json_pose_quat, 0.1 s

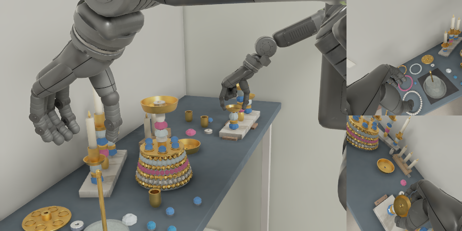R 382 -428 102, 0 0 -100, 92 39 0, 33, tips 15 15 124, 15 80 125, 6 45 63, -10 43 56, -22 42 51. L 327 434 337, 0 -20 -98, -100 0 -1, 47, tips 15 -16 124, 21 -78 126, 4 -78 125, -12 -78 122, -27 -80 109. Base. Camera 13 841 518, 40 -86 -32, -91 -41 -5
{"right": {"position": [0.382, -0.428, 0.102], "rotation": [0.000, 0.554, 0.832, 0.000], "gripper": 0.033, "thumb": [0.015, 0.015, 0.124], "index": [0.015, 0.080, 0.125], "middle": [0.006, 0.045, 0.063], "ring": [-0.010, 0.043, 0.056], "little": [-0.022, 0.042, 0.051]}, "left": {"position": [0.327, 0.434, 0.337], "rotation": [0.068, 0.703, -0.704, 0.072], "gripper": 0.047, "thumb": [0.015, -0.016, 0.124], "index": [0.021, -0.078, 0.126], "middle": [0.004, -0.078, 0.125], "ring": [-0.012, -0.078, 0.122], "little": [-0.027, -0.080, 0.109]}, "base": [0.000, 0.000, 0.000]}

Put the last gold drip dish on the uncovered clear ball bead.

{"right": {"position": [0.383, -0.427, 0.102], "gripper": 0.018, "thumb": [0.016, 0.024, 0.123], "index": [0.016, 0.070, 0.124], "little": [-0.021, 0.042, 0.051]}, "left": {"rotation": [0.069, 0.703, -0.704, 0.072], "gripper": 0.048, "thumb": [0.015, -0.015, 0.124]}}
